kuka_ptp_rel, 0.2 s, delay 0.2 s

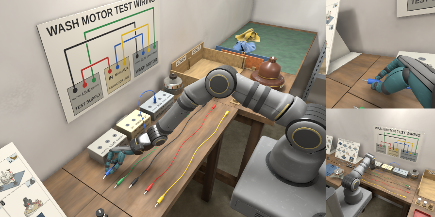R joints 0 69 18 81 -58 -30 78, 598 261 38, 0 77 -63, 100 6 6, 2, tips 13 27 105, 13 48 106, 6 37 58. Torso joints 595. Base. Camera 109 621 742, 46 -66 -60, -83 -56 0

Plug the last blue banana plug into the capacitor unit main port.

PTP_REL {A1 0.15, A2 -3.55, A3 -0.48, A4 2.26, A5 -2.11, A6 0.28, A7 -0.98}
GRIP(0.0)
